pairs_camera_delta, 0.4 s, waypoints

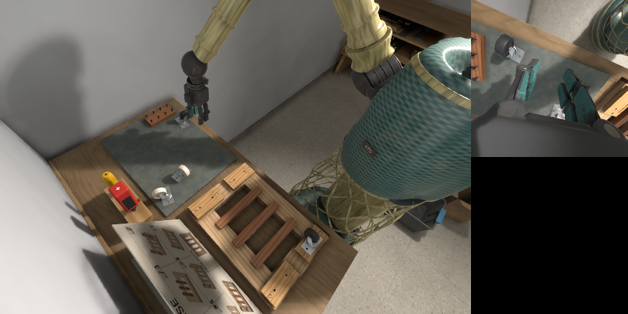R -155 -173 917, -8 58 81, 76 56 -32, 46. Base. Camera 1652, 8 -57 -81

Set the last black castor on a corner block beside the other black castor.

position x=-75 y=-61 z=+58 rotation rx=-0.9 ry=+8.1 rz=+12.0
